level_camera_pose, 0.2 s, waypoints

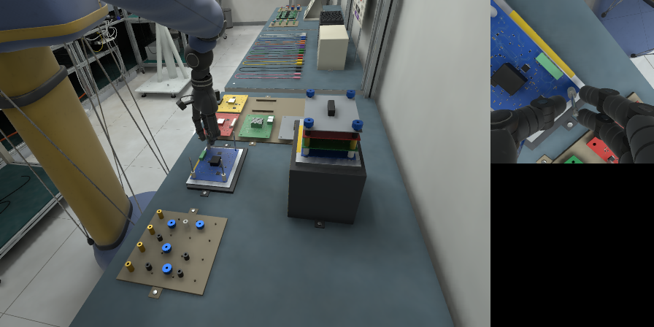R -154 475 749, -6 100 5, -52 -7 85, 13, tips 0 -18 176, 15 17 179, -15 17 178. Base. Camera 538, -4 62 78, 100 7 0
R461619437494600505448493585013t500500500i500500500m500500500 B500500500

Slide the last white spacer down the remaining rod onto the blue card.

R461610436494600505449493586013
